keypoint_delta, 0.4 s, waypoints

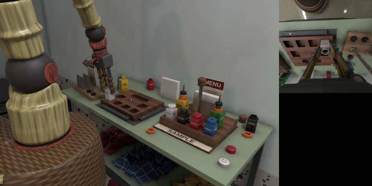R -147 369 983, 15 98 14, -71 0 71, 34. Base. Camera 460, 0 37 93, 100 -1 0

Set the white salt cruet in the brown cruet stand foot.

R500517500497499504503499497
